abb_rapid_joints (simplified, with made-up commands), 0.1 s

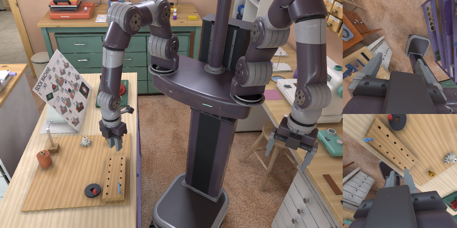R joints 1 21 51 91 -1 17 -1, 391 -198 979, -1 -1 -100, 3 -100 1, 24. L joints 43 13 3 130 0 33 -43, 273 389 1153, 0 0 -100, 0 -100 0, 94. Torso joints 865. Base. Camera 924 372 1738, -68 -40 -62, -53 85 3
T_ROB_R: MoveAbsJ [1.3,21.2,51.0,91.0,-1.4,17.1,-1.5], v10, fine, tool0;
T_ROB_R: g_MoveTo 24.2;
T_ROB_L: MoveAbsJ [43.3,13.2,3.3,130.4,-0.1,33.1,-43.3], v10, fine, tool0;
T_ROB_L: g_MoveTo 94.0;
Set_torso [865.0];
Set_base [0.0,0.0,0.0];

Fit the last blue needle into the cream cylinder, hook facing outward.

T_ROB_R: MoveAbsJ [-5.1,29.2,47.0,81.1,0.2,22.4,-13.5], v400, fine, tool0;
T_ROB_L: MoveAbsJ [43.3,13.4,3.2,130.4,0.0,33.0,-43.4], v10, fine, tool0;
